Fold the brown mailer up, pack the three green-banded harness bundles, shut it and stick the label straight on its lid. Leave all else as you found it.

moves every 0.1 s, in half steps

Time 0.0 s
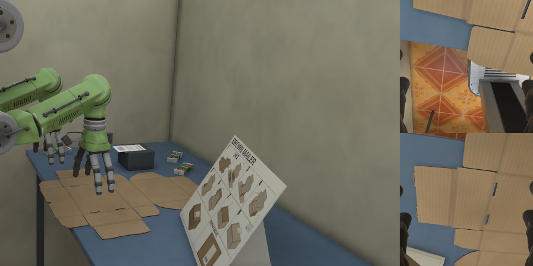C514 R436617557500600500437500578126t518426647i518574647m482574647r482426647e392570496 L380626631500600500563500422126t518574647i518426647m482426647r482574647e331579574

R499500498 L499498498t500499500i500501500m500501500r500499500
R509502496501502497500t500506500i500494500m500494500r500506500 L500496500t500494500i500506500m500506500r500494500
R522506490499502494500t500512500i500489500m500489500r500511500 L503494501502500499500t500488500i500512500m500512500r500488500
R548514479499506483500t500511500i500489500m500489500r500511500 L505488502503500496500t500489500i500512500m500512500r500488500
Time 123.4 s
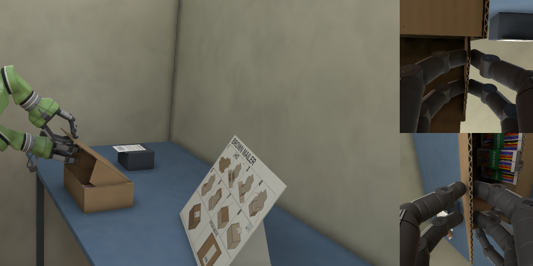C514 R408599600563568537441573466002t518493647i518511647m482512647r482489646e358587508 L405621625581529550448500585000t518508644i518495643m482494644r482506644e278592594

Ri500500501r500505500 Lt500501500i500499500m500499500r500501500
Rt500500499i500501500r500505500 L497500499t500499499i500502499m500501499r500498499
Rt500507497i500490496m500490496r500508496 L486496493t500499500i500502499m500501499r500498499
Rt500520489i500470483m500471484r500525484 L470490483497496499500t500503500i500499499m500498499r500502499
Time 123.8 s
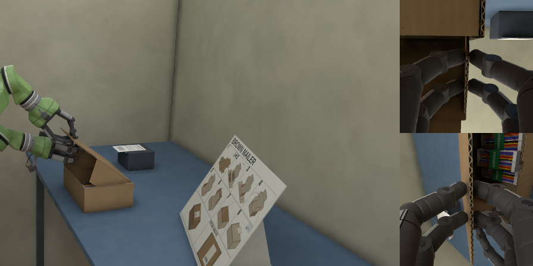C514 R408599600563568537441573466000t518495646i518511647m482511647r482495646e358587508 L404621625582529550449499586001t518509644i518492644m482492645r482508645e277592594

Rt500530480i500457469m500458470r500537470e500498500 L441490475491486500500t500512501i500488500m500488500r500512500e464494541
Rt500533475i500455463m500455464r500540466 L422496480490472502500t500521501i500478501m500478501r500522500
Ri500456464m500456465r500539467 L415524522495458518500t500522502i500474502m500476502r500524502
Rt500532476 L427548570499450536500t500520501i500477501m500478501r500521501
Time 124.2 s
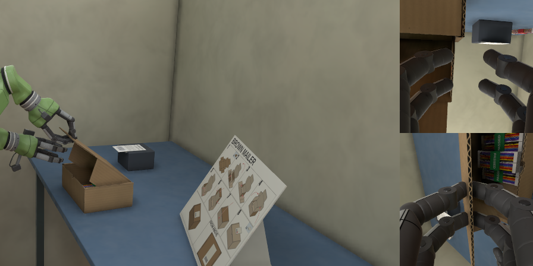C514 R408599600563568537441573465000t518496645i518508646m482509646r482497644e358587508 L390622623571535561435501576038t518528646i518474645m482474646r482526646e271590602

Rr500538468 L453554593491456555500t500518501i500481501m500481501r500519501
Rt500532477 L489538589474472567500i500487500m500487500r500514500
L546516582455496568500m500492500r500509500
L597496578442516561500i500496500
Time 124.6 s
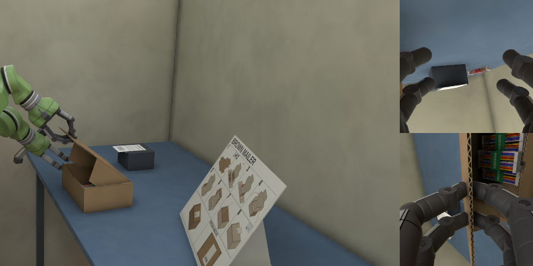C514 R408599600563568537441573465000t518496645i518508646m482509646r482497644e358587508 L383631640539563567424481562073t518545647i518456646m482456647r482544646e287593591

L618482577441526548500
L616482571443526538500
L603484564445526528500
L595482555445524515500
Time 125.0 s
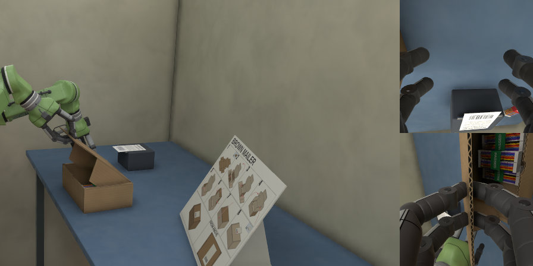C514 R408598600563568537441573466000t518497645i518508646m482509646r482497644e358587508 L408630656520595524443492582076t518546647i518454646m482454646r482546646e329586605

L587480547443522505500
L583478525432520488500
L582474494420516467500
L577476461411514453500
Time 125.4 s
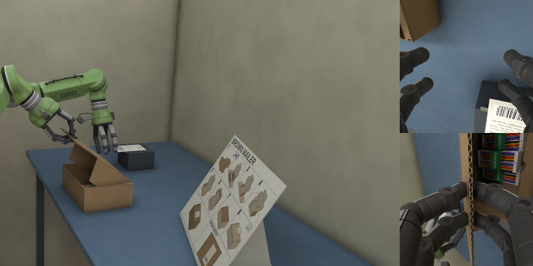C514 R408599600563568537441573466000t518497645i518508646m482509646r482497644e358587508 L424626661524596483455527585076t518546647i518454646m482454646r482546646e349571627

L574480436409512448500
L562498415418510448500
R499500498502500499500i500456463r500538469 L545522399436508453500
R499498498505500496500 L524536402455506466500
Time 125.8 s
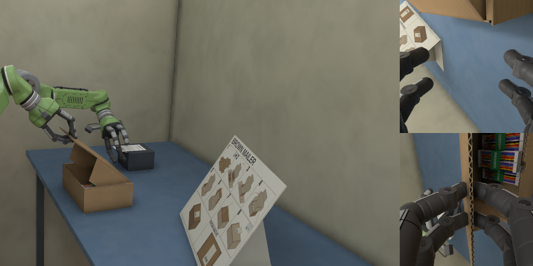C514 R408599601564568537442574466000t518497645i518508646m482509646r482497644e358587507 L440623645549552430486584552076t518546647i518454646m482454646r482546646e354569637

R500498500506500493500 L509532425471504481500
R504498500509500487500 L502518457485500492500
R508498503514500478500 L499510479
R511500504518500467500
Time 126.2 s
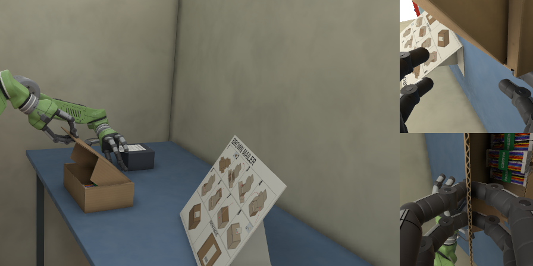C514 R409598601570559540449580470000t518496646i518508646m482509645r482497644e358589504 L441627635552537423495591541076t518546647i518454646m482454646r482546646e355574635

R512506506522500458500 L498500496500500500500
R513520505529500453500
R514532507531500450500
R515538508528500451500t500533476i500457466m500458468
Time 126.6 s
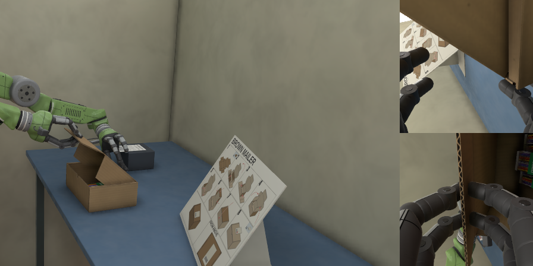C514 R412599602583527548476596487000t518495646i518507645m482508644r482496644e358594496 L442626635553537423496591541079t518549647i518454646m482454646r482546646e355573636

R516540510522500458500m500458467r500540466 Lt501497500
R514534511517498470500 Lt502495500
R509526509511498481500 Lt502494500
R505514506505500491500i500456464r500540468 Lt502494500
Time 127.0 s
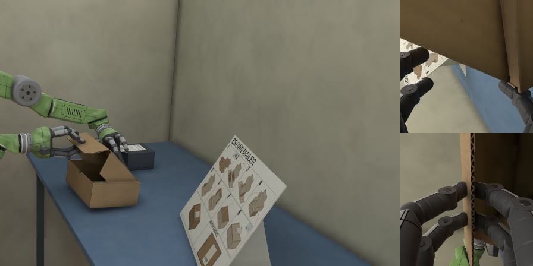C514 R414604604586502551498600499000t518496646i518508646m482508645r482496644e358599495 L442626635552537423497591542080t518549646i518454646m482454646r482546646e356573636

Lt501494500
Ri500455463m500457465r500539468 Lt501494500
Lt501493500
Rt500530479i500456465m500458467r500538470
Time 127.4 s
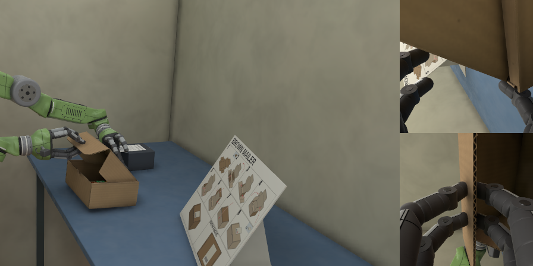C514 R414604604586499551501600501000t518497645i518508646m482508645r482496644e358599495 L442627635552537423497591542078t518548646i518454646m482454646r482546646e356573636

R503508501t500516492i500476487m500477488r500521489 L494502492498498501500
R500508500t500499500i500499500m500499500r500501500 L494502492499498498500t501493501
R500514500i500501500m500501500r500499500 L494502492501498497500
R503522501498502505500t500499500r500499500
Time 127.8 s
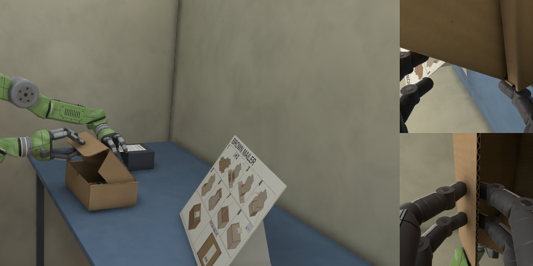C514 R414606604586499551501600500001t519494646i518511647m482510646r482494644e358599495 L441627635553537424499590543076t519545647i518454646m482454646r482546646e354574635

R505528502497502508500t500499499i500501499m500501499r500499499 Lt500495500
R505530502495500509500t500498499i500502499m500502499r500498500 Lt500495500
R505532502494500512500t500488500i500509499m500510500r500490501 Lt500496500
R504530500492500515500t500481500i500516499m500518500r500483502
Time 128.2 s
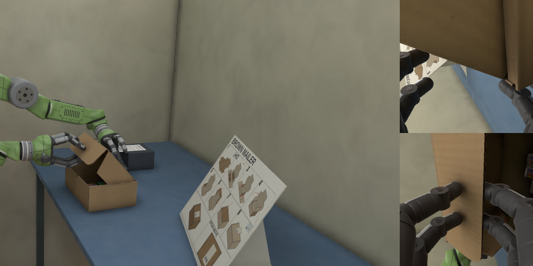C514 R414612604586506551494600497014t519486646i518516646m482516646r482485645e358599496 L441627634553537424499590543074t519544647i518454646m482454646r482546646e354575635

R504528500486502522500t500474499i500521499m500522500r500476501 L497500493500498500500t500498500
R501526497482502528500t500480500i500519500m500520500r500474499 L494500492504498494500
R498524496477502540500t500490501i500510501m500511501r500480499 L491500491507500488500t500499500
R495522494471500551500m500503500r500488498 L487500491510500480500
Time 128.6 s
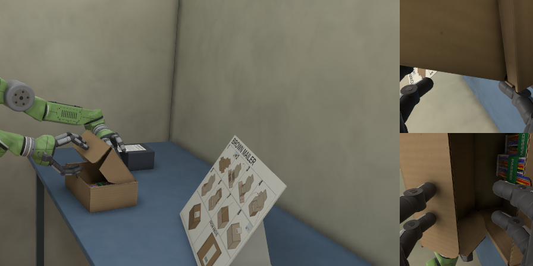C514 R414617604582531548473595485058t519461646i518536646m482537646r482455645e357597497 L440626634556536425505588547074t518544647i518454646m482454646r482546646e352577633

R493518494470500554500i500496500m500496500r500499500 L486500489513500476500t500500501
R488518494473500550500t500509499i500488498m500487498r500516500 L484502490514500473500
R488518494476500542500i500487498m500487499r500522501 L483504488515500471500t501501500
R488518494479500534500t500509498i500490498m500489498r500522500 L483506488517498470500
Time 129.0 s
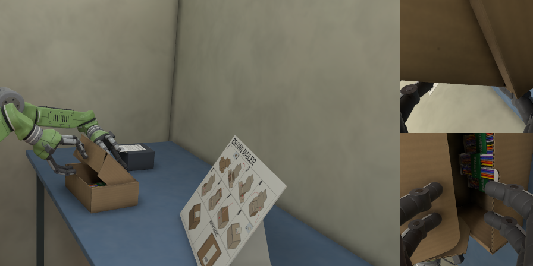C514 R412621603569560541448580471042t519469646i518527645m482528645r482463645e357593502 L438626633562533429519581555074t518544647i518454646m482454646r482546646e345583628

R489520492483500526500t500496500i500509501m500508501r500502502 L483508488515500471500
R488524493490500516500t500494501i500512502r500494503 L484508490514500473500
R488530493t500493502r500490503 L483510488514500473500t499501499
R487536491t500495501r500490502 L481512489517500474500
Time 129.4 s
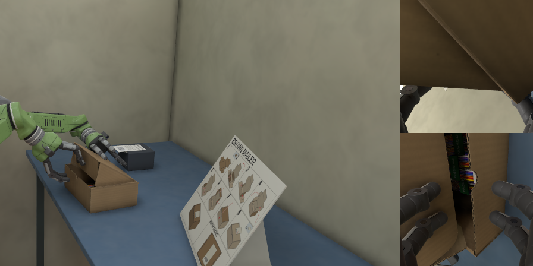C514 R409627601561570536439571465053t519466647i518535647m482534646r482469647e357592504 L436626632569527433535569564075t519545646i518454646m482454646r482546646e339588623

R484536490t500496500r500490501 L481514487517502474500t499501500i500500501
R481534489t500497500r500490501 L481518487517502474500
R476510487t500499500r500490500 L483520488513502481500i500499500
R470478483r500490500 Li500499500
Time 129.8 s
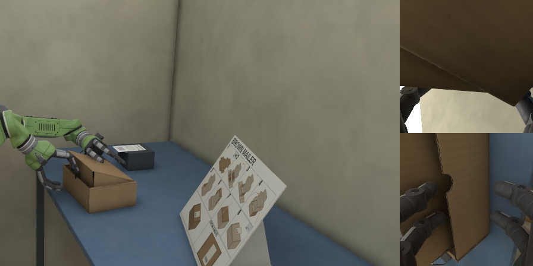C514 R404632598562570536440571464056t519463647i518536647m482535646r482467647e357593500 L435627631573522436544557569078t518546647i518453647m482454646r482546646e335592620

R475444485499500503500t500501500r500490500
R489426490r500490500 L494510492504504498500
R507426497496502506500
R528444502495502509500r500501500 Li500502500
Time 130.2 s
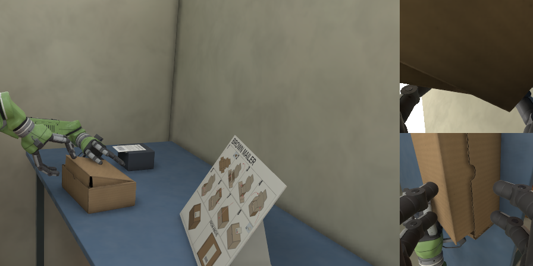C514 R403620597560572535438570464056t519464647i518536647m482535646r482458647e357590500 L434628630573522435545556569079t518546647i518452647m482454646r482546646e335592620

R538472506495500509500r500506500 L496506497i500503500
R541502507
R529528501497500504500r500505499 Li500504500
R513548494497500504500 Li500502500m500501500r500499500
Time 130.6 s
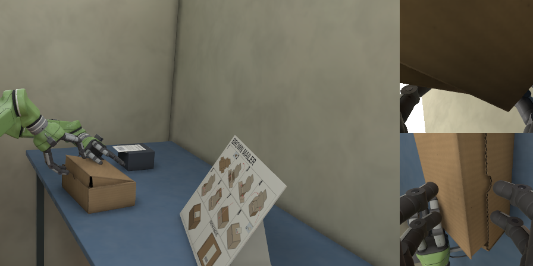C514 R410620598556576533434565462056t519464647i518536647m482535646r482464647e357590505 L434628630573522435545556569079t518546647i518451647m482454646r482546646e335592620

R500556491 L495488509502494513500t500494500i500506500m500506500r500493500
R495556489 L495462527502482532500t500489500i500512500m500512500r500488500
R494548492 L490430545506474546500t500489500i500512500m500512500r500488500
R495544494 L478412552510470553500t500488500i500512500m500512500r500488500
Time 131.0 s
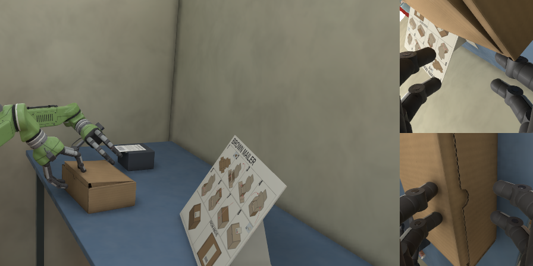C514 R410631597556576533434565461056t519463647i518536647m482535646r482464646e356592502 L433620637573541445521563575058t518536647i518462647m482465646r482535646e332590618

R498532496 L472412553513470551500t500495500i500512500m500505500r500495500
R498524496t500501500r500501501 L470422549515474546500t500495500i500505500m500505500r500495500
R499514498 L479446534513482532500t500496500i500505500m500504500r500496500
R499508498t500502500 L489474514t500494499i500506499m500507499r500493499
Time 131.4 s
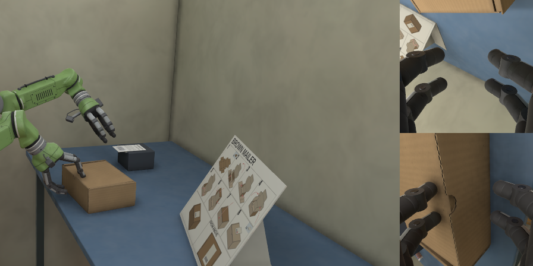C514 R410635596556576533435565462057t519463647i518536647m482535646r482462647e356593501 L427607646566564461491558581042t518529647i518470647m482471646r482529646e332582618

R501506497499500503500 L498494501t500486496i500519495m500519495r500481495
Rr500504500 Lt501500500i500501500m500500501r500500501
Rt500504500 Lt500504501m500495501r500505501
Lt500507502
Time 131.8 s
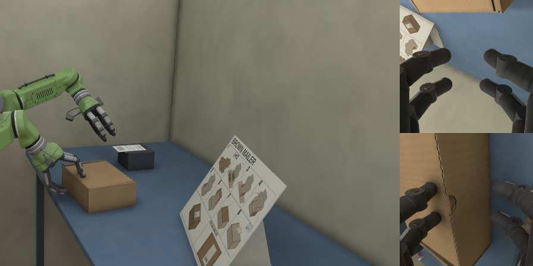C514 R410635597556576533434565462056t519463647i518536647m482535646r482462647e356593501 L427606646566564461491558581036t518526646i518475646m482475646r482525646e332582618

Rr500505500
R499508498t499504500
hold
Rr500505500 L501500497
Rr500506500
